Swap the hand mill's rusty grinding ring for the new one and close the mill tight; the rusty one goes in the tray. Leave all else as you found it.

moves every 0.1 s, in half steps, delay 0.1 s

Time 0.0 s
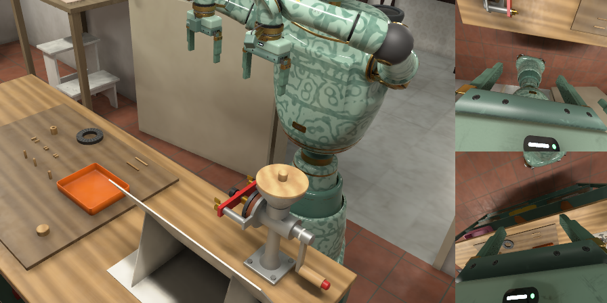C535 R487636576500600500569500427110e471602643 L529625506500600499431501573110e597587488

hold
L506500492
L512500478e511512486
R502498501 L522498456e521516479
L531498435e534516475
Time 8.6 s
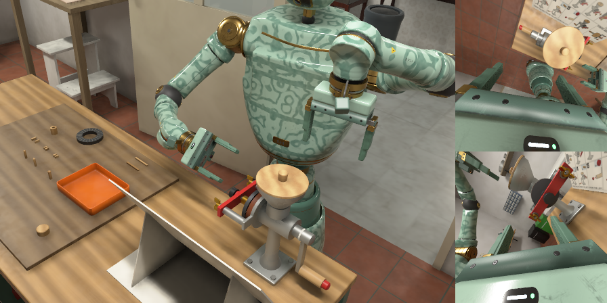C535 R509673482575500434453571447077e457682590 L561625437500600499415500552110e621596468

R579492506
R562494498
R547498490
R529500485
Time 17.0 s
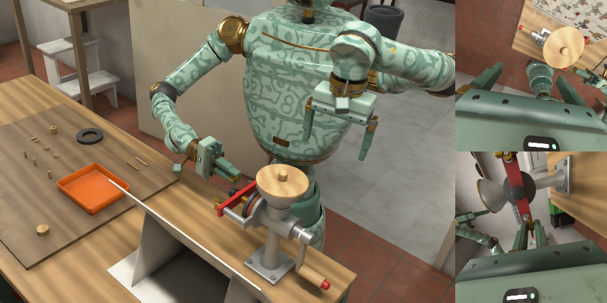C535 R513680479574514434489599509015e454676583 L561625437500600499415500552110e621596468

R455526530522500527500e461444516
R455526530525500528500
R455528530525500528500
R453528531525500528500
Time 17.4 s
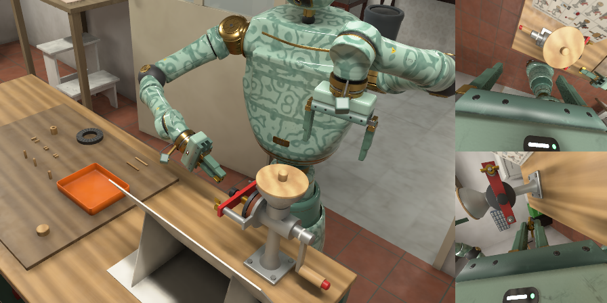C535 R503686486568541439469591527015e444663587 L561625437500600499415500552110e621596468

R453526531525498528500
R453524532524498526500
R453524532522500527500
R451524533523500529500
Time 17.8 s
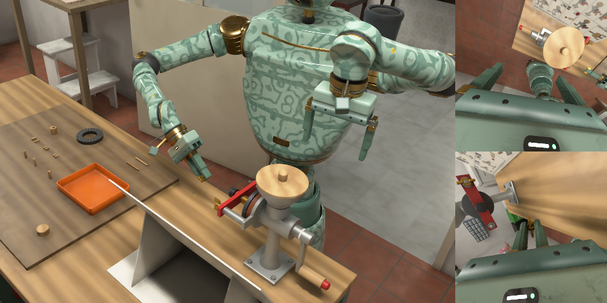C535 R492692493558564449452577542015e439652589 L561625437500600499415500552110e621596468

R451524531525500528500
R451524531525500528500
R451524533525500528500
R449522534525500528500
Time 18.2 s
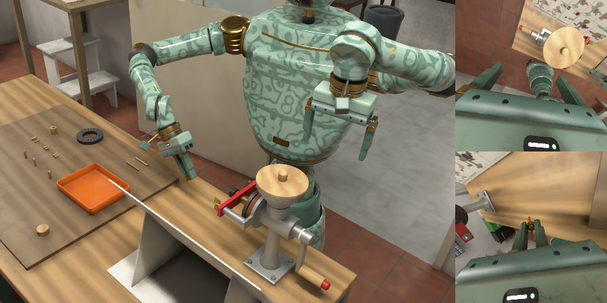C535 R481698500542583463438556555015e437645589 L561625437500600499415500552110e621596468

R451522533525500528500
R451522533524500526500
R451520533524500526500
R451520533523498529500
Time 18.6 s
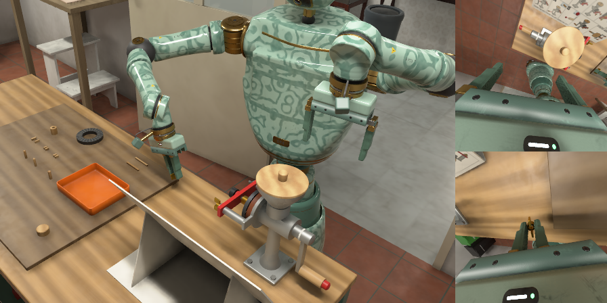C535 R471703506526594477430534563015e437640587 L561625437500600499415500552110e621596468

R449520534523498529500
R453522532524500526500
R466530525518500520500
R481536514510500512500
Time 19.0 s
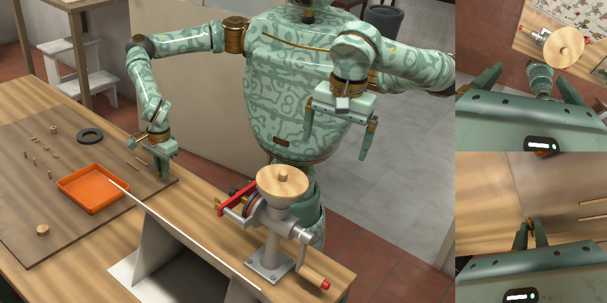C535 R459708514504600497425505566015e437636583 L561625437500600499415500552110e621596468

R492530509504500505500
R499518502
R502508499
hold
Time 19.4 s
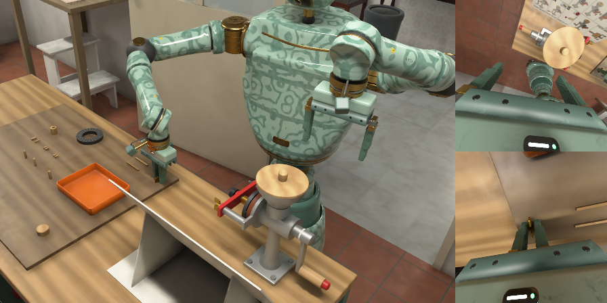C535 R457714516500600500425500566015e438638582 L561625437500600499415500552110e621596468

R502504501
hold
R502504501500500500540
R502504501500500500540
R500502500499500498532
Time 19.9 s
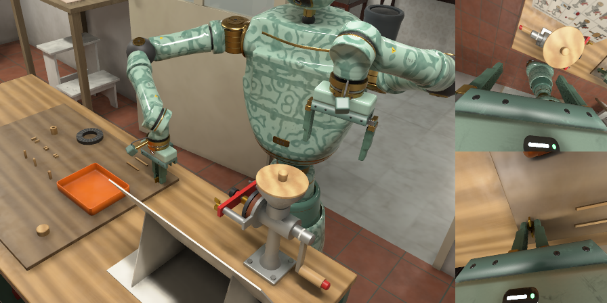C535 R457714516500600500425500566026e438638581 L561625437500600499415500552110e621596468

hold
R502498499500500500500
R502482499
R503464497498498499500
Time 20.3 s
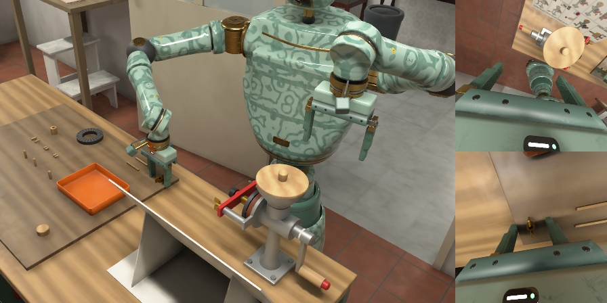C535 R457714516500600500425500566058e438638581 L561625437500600499415500552110e621596468

R515454481487496491500
R529454464478494483500
R536464458473494481500
R537472456471492479500
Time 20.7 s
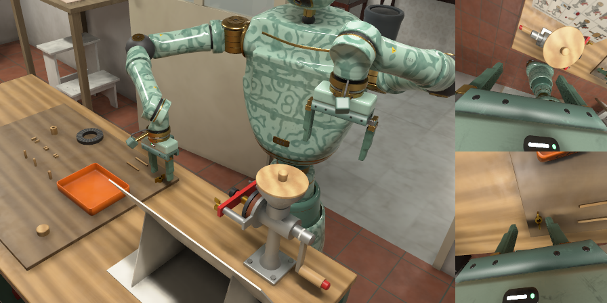C535 R461705511506599491424510564058e437635583 L561625437500600499415500552110e621596468

R537474456471492479500
R537474456473492479500e500512506
R537472456471492479500e501512504
R536472454470494477500
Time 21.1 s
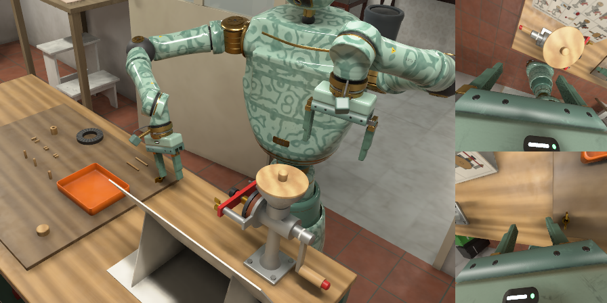C535 R469699501523593472424535554058e437638585 L561625437500600499415500552110e621596468

R535472456470494477500
R536472458471492479500
R538472458471492479500
R538470458471492479500
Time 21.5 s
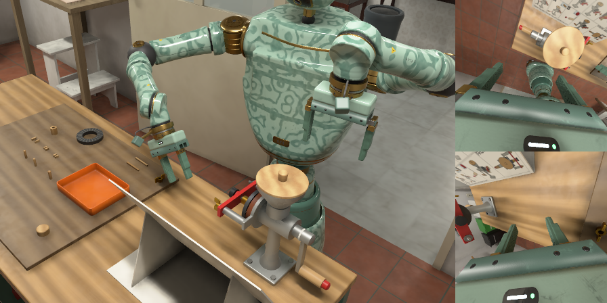C535 R476694493537582456428555542058e437643586 L561625437500600499415500552110e621596468

R536470458471492479500
R536470458471494479500
R536470458471494479500
R534470459471492479500
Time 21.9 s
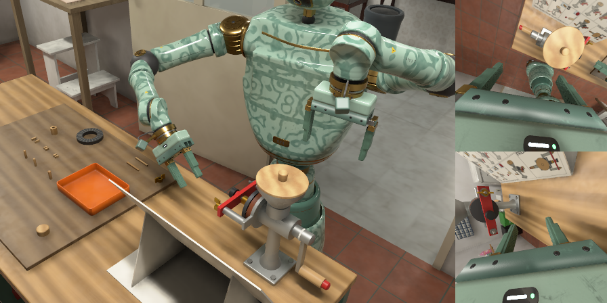C535 R485687482553561441437575521058e440650584 L561625437500600499415500552110e621596468

R536468460471492479500
R534468461471494479500
R535470463473494479500
R535468463471492479500
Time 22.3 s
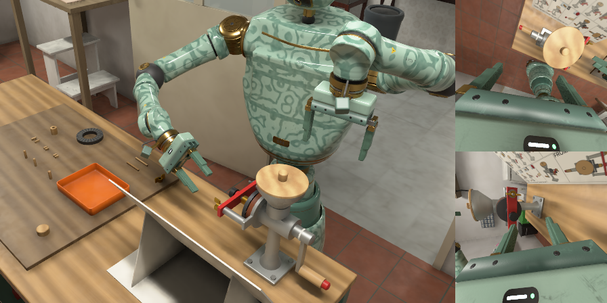C535 R492681473564541435448585502058e445660579 L561625437500600499415500552110e621596468

R534468461471492479500
R533470463473494479500
R534472465475494480500
R534478465479496485500
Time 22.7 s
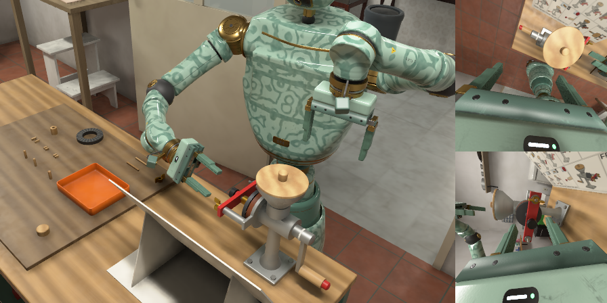C535 R500673463573512433464591478058e454670572 L561625437500600499415500552110e621596468

R533486470487498491500
R527496478
R513506488
R501514496
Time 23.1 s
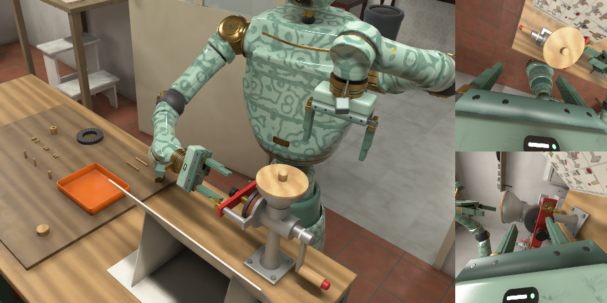C535 R507670457575500434472591468058e462674565 L561625437500600499415500552110e621596468

R494516495
R493514492
R491510490
R491504490
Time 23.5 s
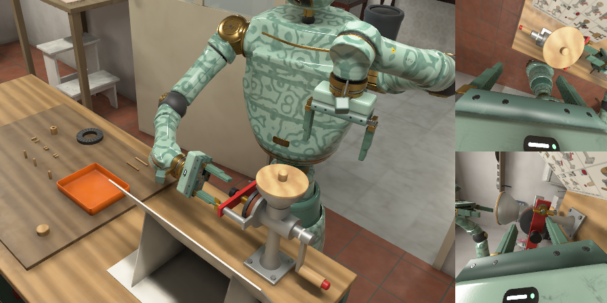C535 R506673455575500434472591468058e464675563 L561625437500600499415500552110e621596468

R488500487
R484498482
R481492477
R479484477
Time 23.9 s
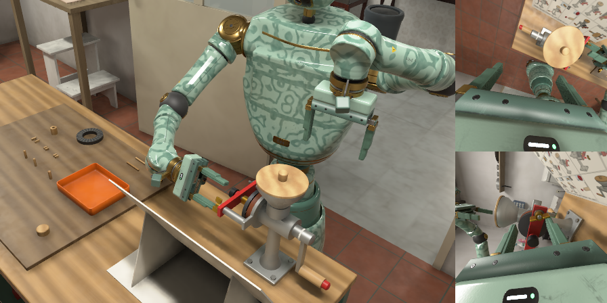C535 R504674452575500434472591468058e465674560 L561625437500600499415500552110e621596468

R482472482
R491466490
R504466505
R514470519
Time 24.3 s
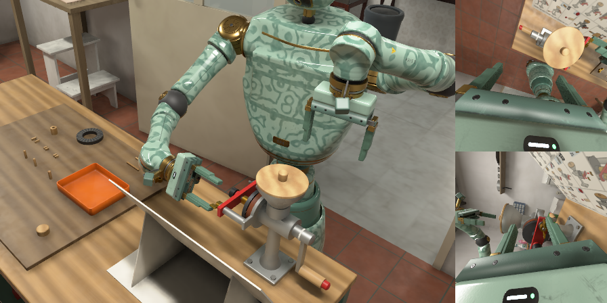C535 R500669448575500434472591469058e464669557 L561625437500600500415500552110e621596468

R524482531
R530500537
R528522531
R519536523
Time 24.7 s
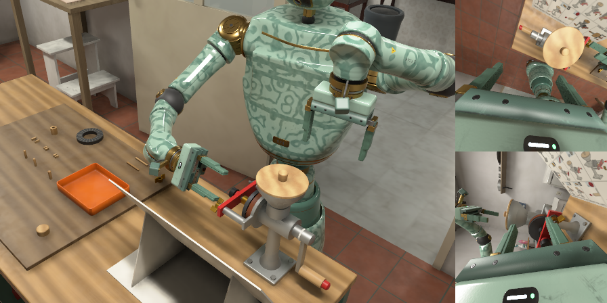C535 R504666453574500433471590468058e461671562 L561625437500600500415500552110e621596468

R504538505
R488532489
R478518475
R471500467
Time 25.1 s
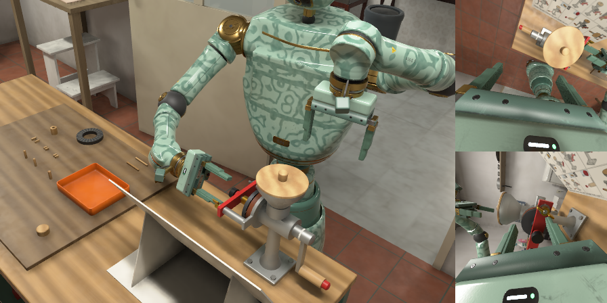C535 R506673455575500434472590468058e463675563 L561625437500600499415500552110e621596468

R473480471
R479466477
R494462493
R510466512
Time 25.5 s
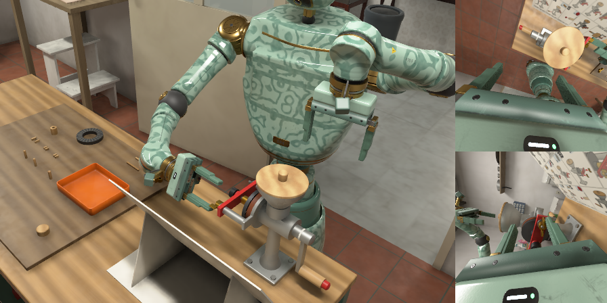C535 R500670449575500434472591468058e464670557 L561625437500600499415500552110e621596468

R522476527
R530492537
R529514535
R523532529
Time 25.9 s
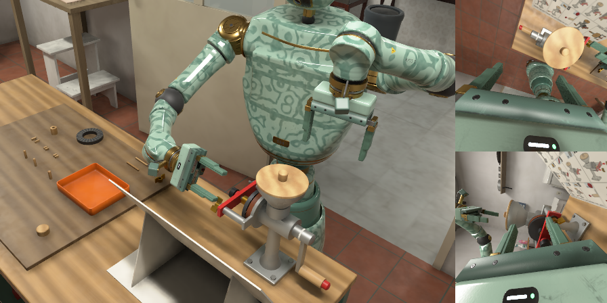C535 R504665453574500433471590468058e461671562 L561625437500600500415500552110e621596468

R509538510
R493534492
R481524478
R472508469
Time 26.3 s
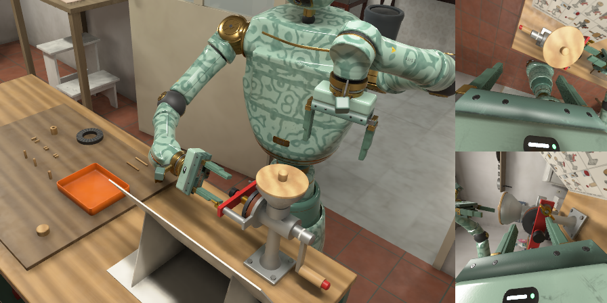C535 R506672455575500434472590468058e463675564 L561625437500600499415500552110e621596468

R472486469
R476470474
R488462489
R504462507
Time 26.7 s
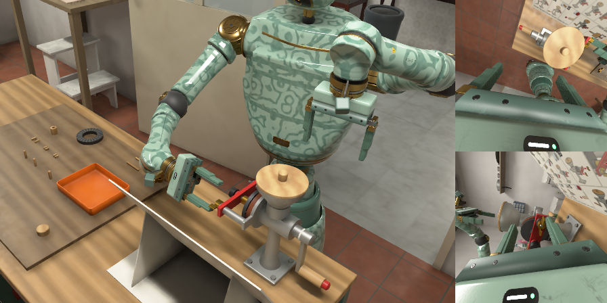C535 R500671449575500434472591468058e464670557 L561625437500600499415500552110e621596468

R519472523
R529486533
R529512535
R525528530
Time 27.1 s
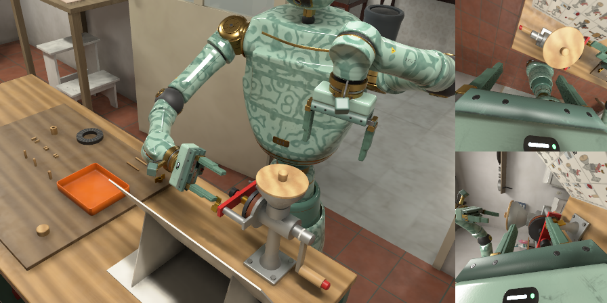C535 R503665453574501433471590468059e461670561 L561625437500600500415500552110e621596468

R513536517
R498536499
R484528482
R475514470
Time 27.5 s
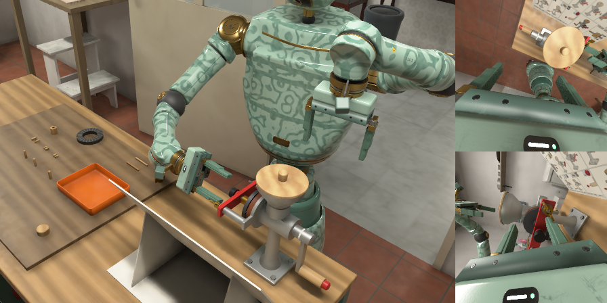C535 R506671456575500433471590468058e463675564 L561625437500600499415500552110e621596468

R470492467
R473474471
R485462486
R498462499
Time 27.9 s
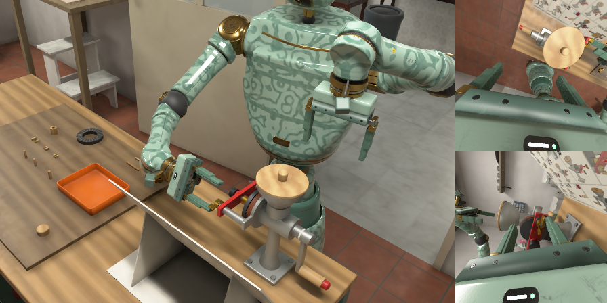C535 R500671450575500434472591468058e464671558 L561625437500600499415500552110e621596468

R501474504
R503486503
hold
hold
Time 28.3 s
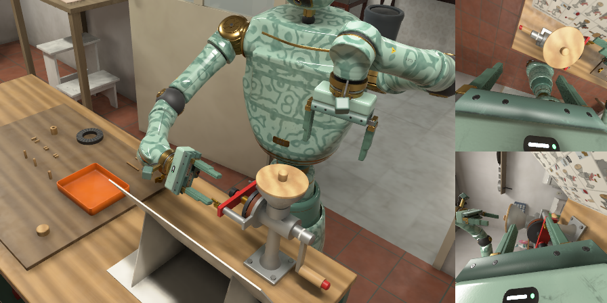C535 R500666449575500434471590468058e463669558 L561625437500600499415500552110e621596468

R513496517
R526494532
R532506537
R529522533
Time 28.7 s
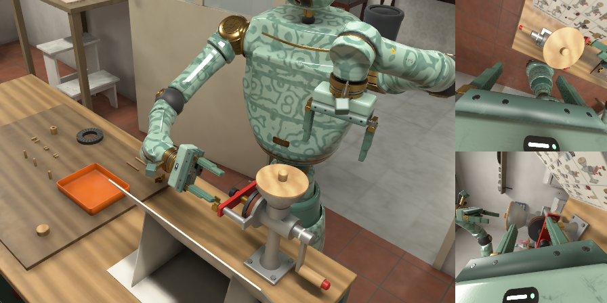C535 R502665452574500433471590468059e461670561 L561625437500600500415500552110e621596468

R518534520
R501536504
R488530487
R478522475
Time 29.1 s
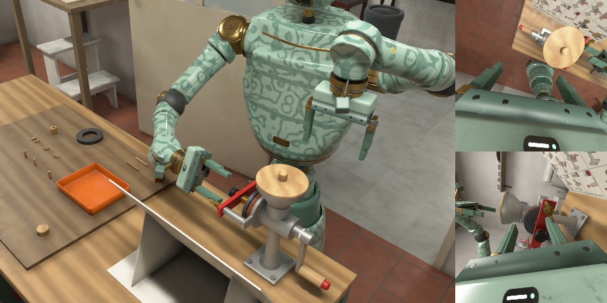C535 R506671456575500434472590468058e462674565 L561625437500600499415500552110e621596468

R473502471
R476484474
R484478482
R490478488
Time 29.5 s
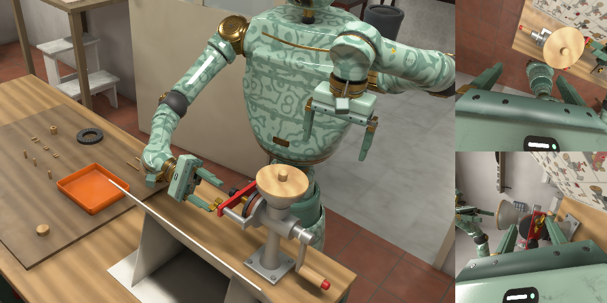C535 R500672450575500434472591468058e464672559 L561625437500600500415500552110e621596468

R494482493
R499492498
R508516500
R516536499
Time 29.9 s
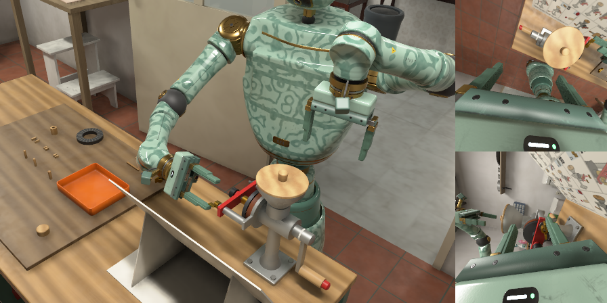C535 R499669449575500434472591468058e464669557 L561625437500600499415500552110e621596468

R516538499
R513528500
R507514502
hold
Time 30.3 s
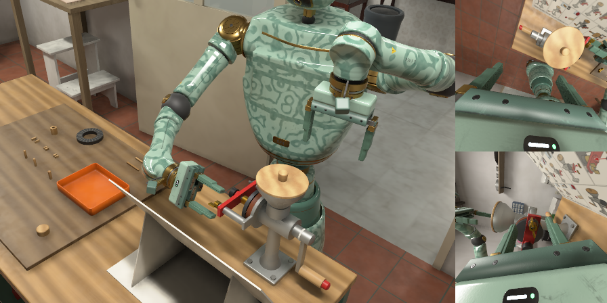C535 R502677448575500434472591468058e467672557 L561625437500600500415500552110e621596468

hold
hold
R500500500500500500460
R500498500500500500460
R501498502500500500460
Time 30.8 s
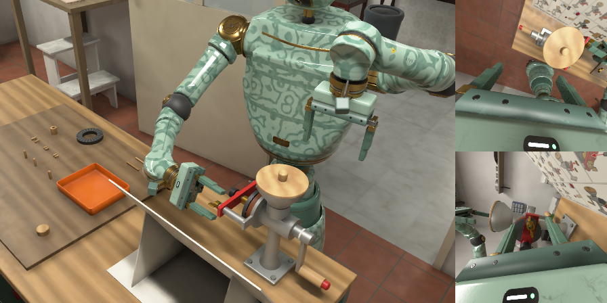C535 R502677448575500434472591468056e467673557 L561625437500600499415500552110e621596468

R501498502500500500475
hold
hold
R492500509
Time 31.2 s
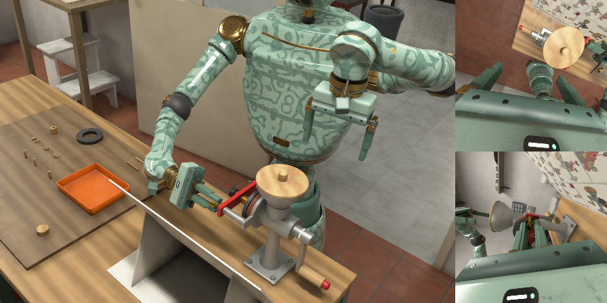C535 R502677448575500434472591468015e467673557 L561625437500600499415500552110e621596468

R479500521501500502500
R464506533506502507500
R457514544516504512500
R452520550523506516500
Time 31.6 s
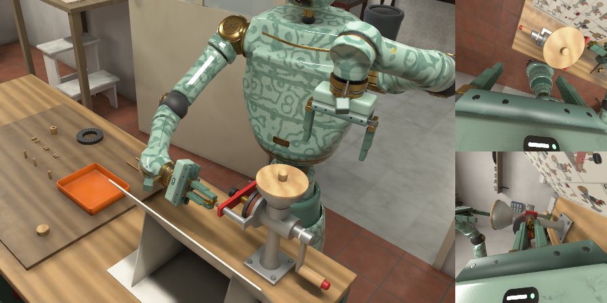C535 R498678452574503433469591471015e463673561 L561625437500600500415500552110e621596468

R450524550527506519500
R451526552530506523500
R451526552531508522500
R451526552531508522500
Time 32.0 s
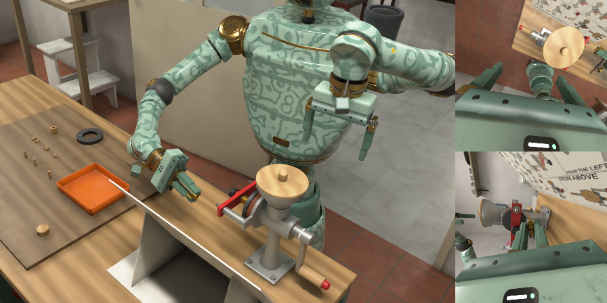C535 R488683462569524432458590488015e451666573 L561625437500600500415500552110e621596468

R451526552529506521500
R451526554529506521500
R449526554530508523500
R449526554531508522500
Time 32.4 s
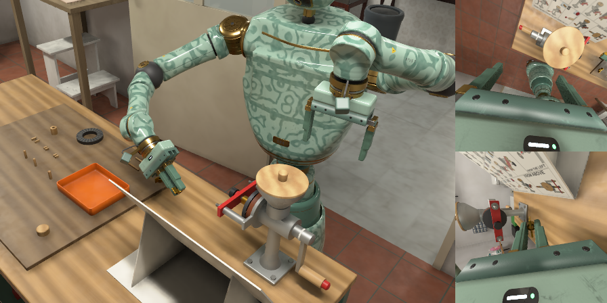C535 R476690475558553437442580514015e442656581 L561625437500600500415500552110e621596468

R449526554531506522500
R449524554530506523500
R449522554530508523500
R449522554531508522500
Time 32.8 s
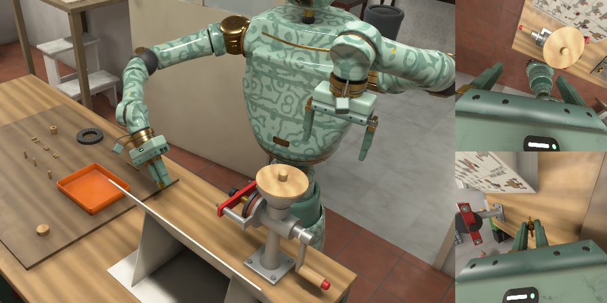C535 R464696488543574449431564534015e438647587 L561625437500600500415500552110e621596468

R447522555531508522500
R450522556529506521500
R450522558529506521500
R450522556531508522500
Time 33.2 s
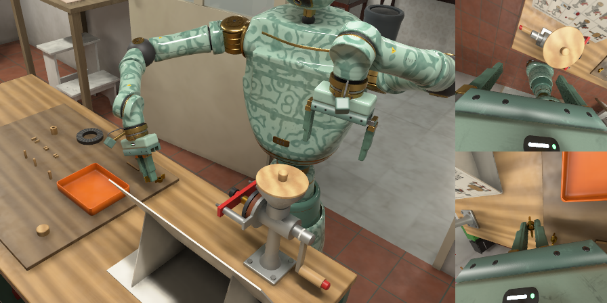C535 R452701500527590466425542551015e436641590 L561625437500600500415500552110e621596468

R450520556531508522500
R448520557531508522500
R448520557530508523500
R458524548524506518500
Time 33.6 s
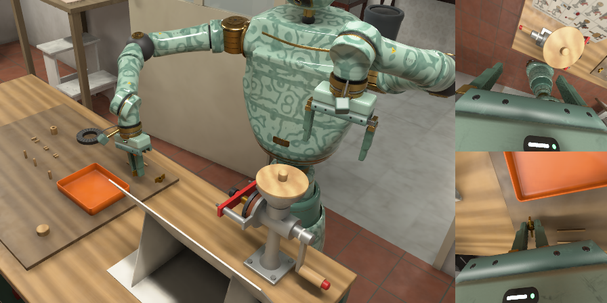C535 R441706513510599487424516563015e436636590 L561625437500600499415500552110e621596468

R475536530516502512500
R489536514508500506500
R497526505
R501514502
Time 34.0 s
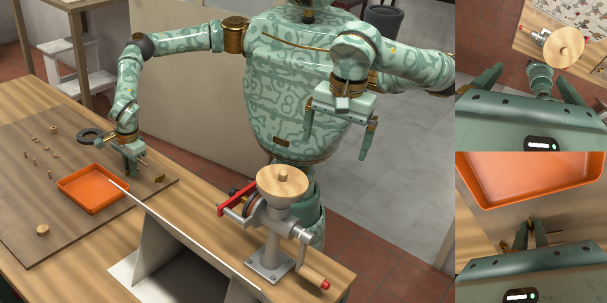C535 R435712520500600500425500566015e436637589 L561625437500600499415500552110e621596468

R502504499500500500500
hold
hold
R502504499500500500521
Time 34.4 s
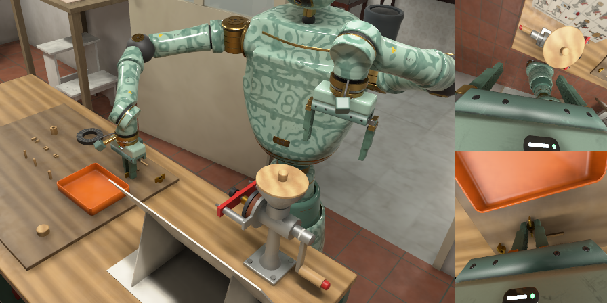C535 R434714520500600500425499567015e436637589 L561625437500600499415500552110e621596468

hold
hold
R502504499
R502492499
R503474497
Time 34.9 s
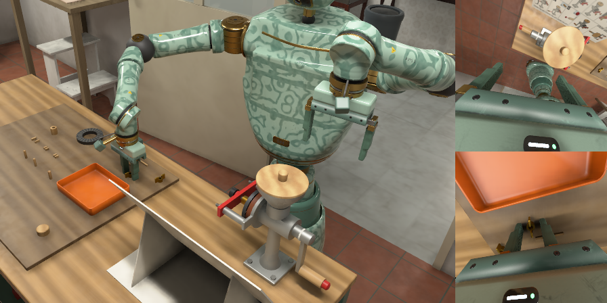C535 R434714521500600501426499567035e436638589 L561625437500600499415500552110e621596468

R514458483492498494500
R532458466481494487500
R547464453474492483500
R551474447473492479500
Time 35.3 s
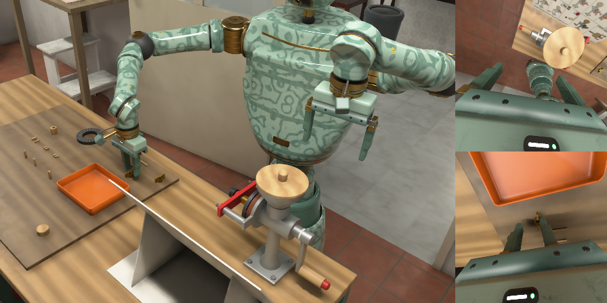C535 R438707516505600494424507565036e436636590 L561625437500600499415500552110e621596468

R553478445472492477500
R552478443470492477500
R553478445469494478500
R553478445469494480500
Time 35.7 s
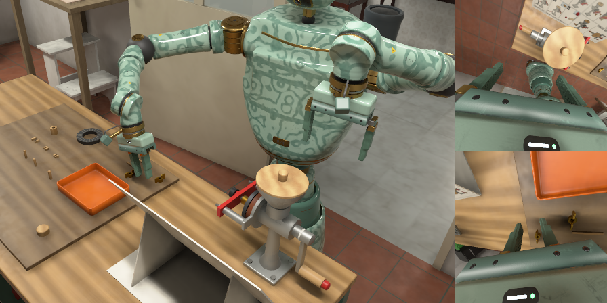C535 R449702504521594474424533556036e436639589 L561625437500600500415500552110e621596468

R553478445471492479500
R553478445470492477500e507522488
R553478445470492477500
R553476447469492480500
